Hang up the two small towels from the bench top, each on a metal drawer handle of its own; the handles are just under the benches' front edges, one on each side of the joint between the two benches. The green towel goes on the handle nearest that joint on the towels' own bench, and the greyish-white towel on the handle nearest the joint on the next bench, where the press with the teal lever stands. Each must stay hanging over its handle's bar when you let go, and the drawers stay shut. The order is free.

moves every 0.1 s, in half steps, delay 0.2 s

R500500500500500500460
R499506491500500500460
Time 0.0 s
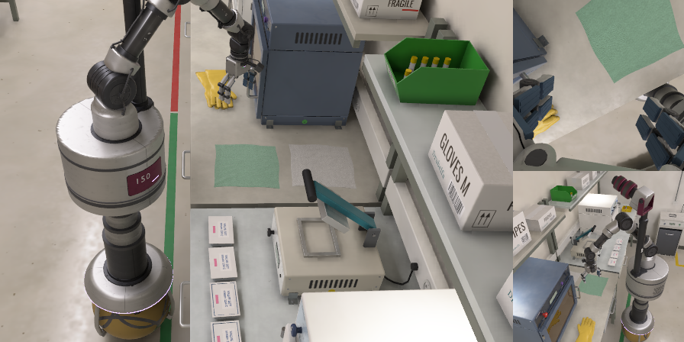C541 R503785677500600500436500423120e453668640

R499514477500500500460
R499528448500500500460
R500542419500500500460
R496552400500500500460
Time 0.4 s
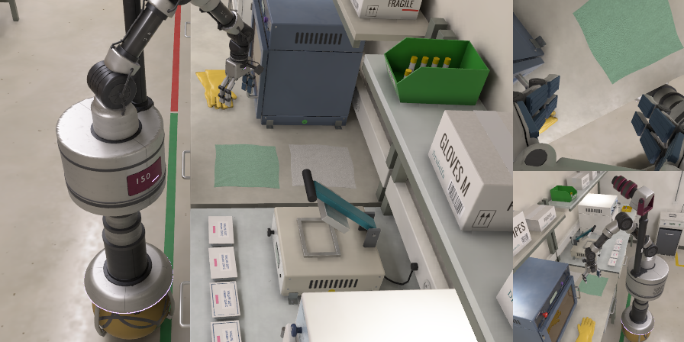C541 R503787675500600500436500423105e453668640

R496558392500498500460
R497558390500498500466
R497560390
R497558390
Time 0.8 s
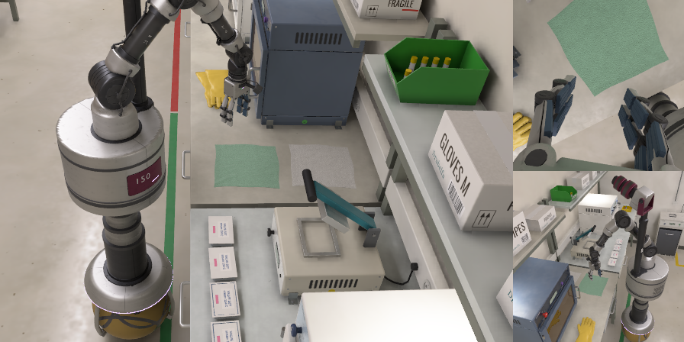C541 R503797656500600501436500423068e457667634

R497558390
R497558390
R498558394
R497550408
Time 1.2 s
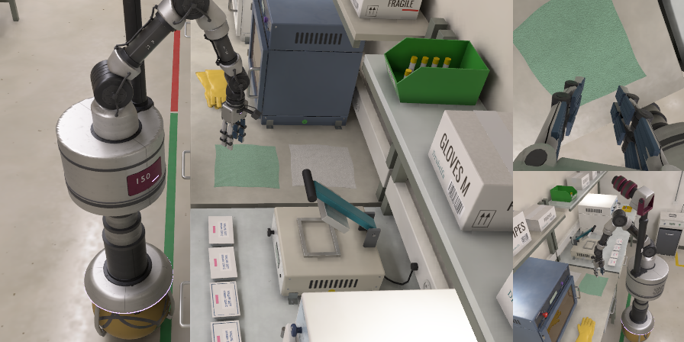C541 R502808635500600501437501423048e465670625

R498538432
R501520461
R501510483
hold
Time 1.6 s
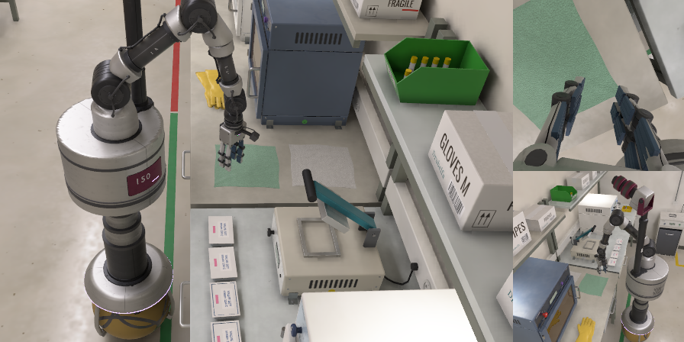C541 R501817619500600501436501423048e472675616

R500500500
hold
R498502501
R495512503
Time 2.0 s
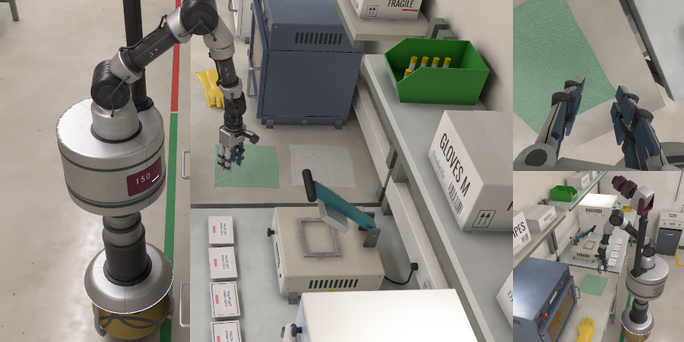C541 R502817618500600500437500423048e473676614

R492528505
R488548510500502500500
R484562513500504500500
R483566514500504500500
